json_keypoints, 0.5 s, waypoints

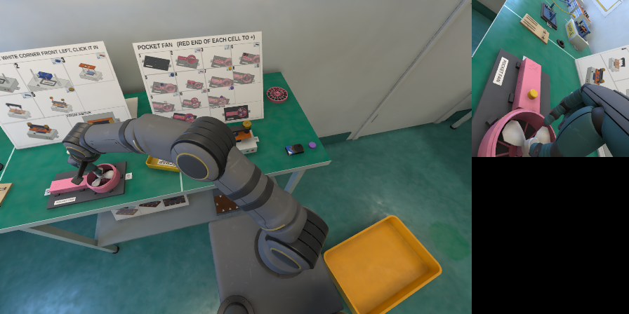R 395 505 54, 0 0 -100, 51 86 0, 17, tips 12 18 104, 13 58 105, 5 37 62. Base. Camera 5 141 601, 52 -12 -84, -23 -97 0
{"arm": {"points": [394.9, 505.8, 174.1, 385.4, 489.5, 54.2, 404.3, 521.1, 54.1], "thumb": [11.6, 18.1, 104.0], "index": [13.0, 58.1, 105.4], "middle": [5.3, 36.7, 62.0]}, "base": [0.0, 0.0, 0.000]}

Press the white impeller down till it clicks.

{"arm": {"points": [395.4, 505.6, 185.3, 387.2, 491.6, 65.4, 403.4, 518.7, 65.3], "thumb": [14.2, 23.6, 104.4], "index": [13.0, 57.8, 105.4], "middle": [5.2, 36.9, 61.4]}, "base": [0.0, 0.1, 0.000]}
